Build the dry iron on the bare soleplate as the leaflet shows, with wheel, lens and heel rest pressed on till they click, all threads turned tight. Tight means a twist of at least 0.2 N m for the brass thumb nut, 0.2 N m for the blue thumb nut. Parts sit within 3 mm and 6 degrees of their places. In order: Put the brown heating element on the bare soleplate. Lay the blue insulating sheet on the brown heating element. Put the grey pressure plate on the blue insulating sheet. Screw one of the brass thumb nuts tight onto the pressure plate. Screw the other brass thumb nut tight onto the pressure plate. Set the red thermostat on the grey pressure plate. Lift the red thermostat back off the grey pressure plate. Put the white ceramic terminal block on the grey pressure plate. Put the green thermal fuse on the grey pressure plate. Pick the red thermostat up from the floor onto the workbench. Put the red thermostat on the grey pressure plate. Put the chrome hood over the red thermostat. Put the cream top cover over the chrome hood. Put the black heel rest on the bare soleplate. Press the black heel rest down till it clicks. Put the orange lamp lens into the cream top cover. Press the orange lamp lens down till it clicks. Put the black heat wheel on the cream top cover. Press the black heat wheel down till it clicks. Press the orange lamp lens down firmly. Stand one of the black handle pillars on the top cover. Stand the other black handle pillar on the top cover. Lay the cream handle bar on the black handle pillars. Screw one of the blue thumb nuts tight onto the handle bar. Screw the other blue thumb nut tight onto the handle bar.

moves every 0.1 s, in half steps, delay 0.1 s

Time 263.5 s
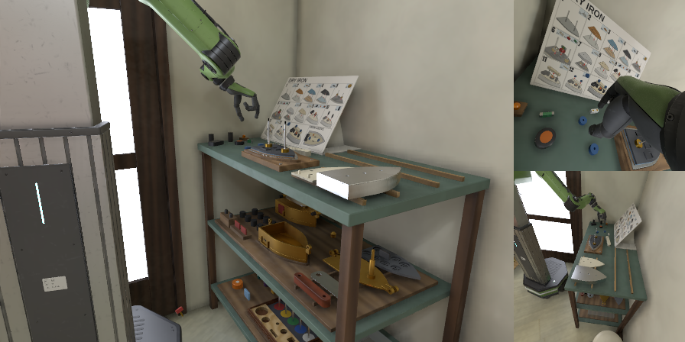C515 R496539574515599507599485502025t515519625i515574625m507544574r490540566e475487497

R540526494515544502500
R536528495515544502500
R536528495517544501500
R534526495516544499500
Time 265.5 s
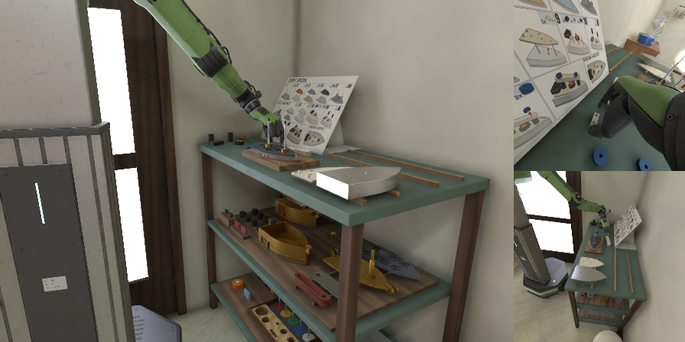C515 R519560570524595520569497428025t515519625i515574625m507544574r490540566e466488514

R500514500501500502500
R500510500501500502500
R500508500
R499506498
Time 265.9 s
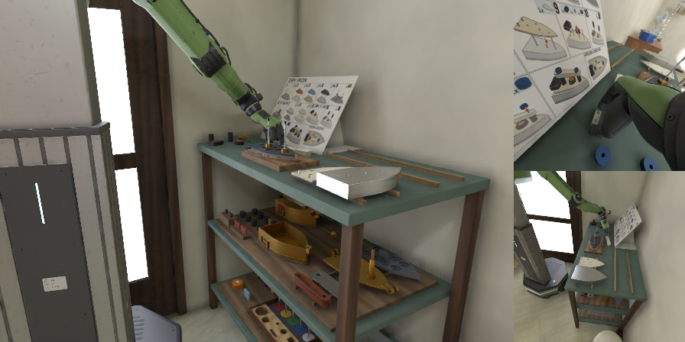C515 R519563570523595521569499428025t515519625i515574625m507544574r490540566e465488515

R500504500500500500500
R500502500
hold
Rt500507499i500496500
Rt500508499
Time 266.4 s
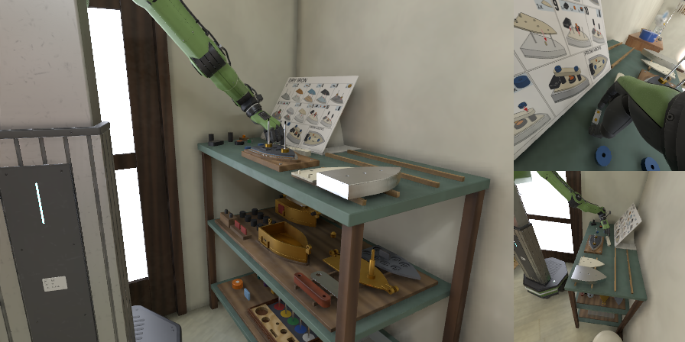C515 R519564569523595521569499428025t515519625i515574625m507544574r490540566e465488515

Rt500507500i500496500
Rt500504500i500496500
Rt500499500i499500500
Rt500503499i500496499m500500499
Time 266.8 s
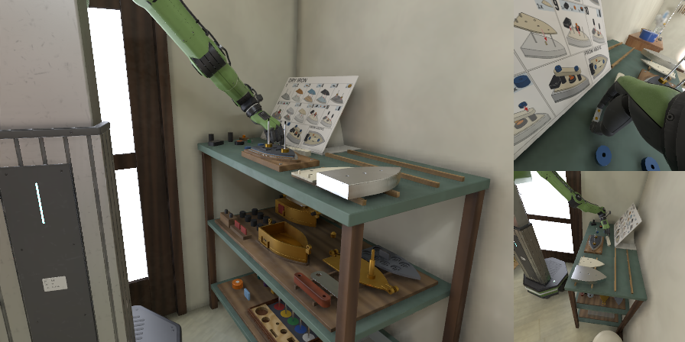C515 R519564569523595521569499428016t515526625i515571626m507544574r490540566e465488515

Rt501506498i501493498m500500497r500500497
hold
Rt501507499m500500497r500500497
Rt500507499m500500497r500500497
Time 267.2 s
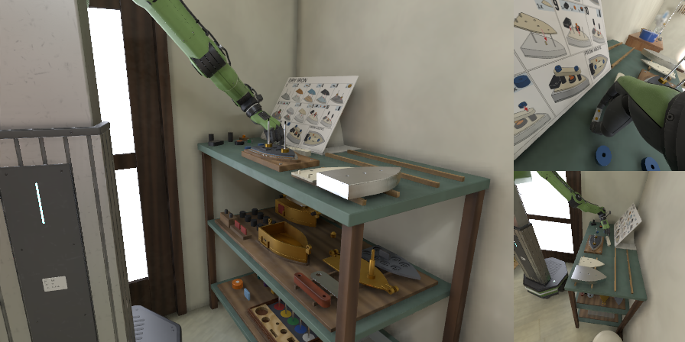C515 R519564569523595521569499428015t515526624i515569625m507544571r490540563e465488515

Rm500500497
Rm500500497r500500497
R500498500
Rm500500497r500501498
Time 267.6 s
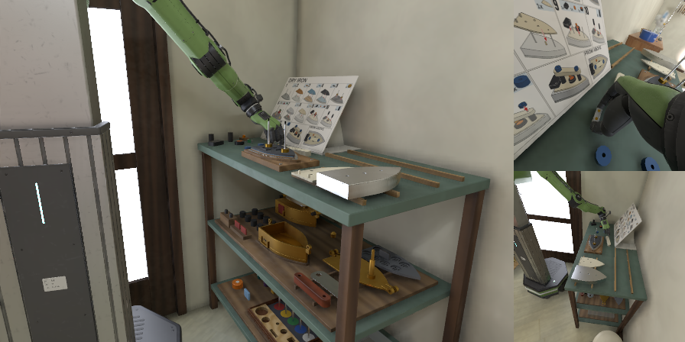C515 R519564569523595521569499428015t515527624i515570625m507544568r490540560e465488515

R500496500
R498494501
Rm500501499r500501499
R499498498
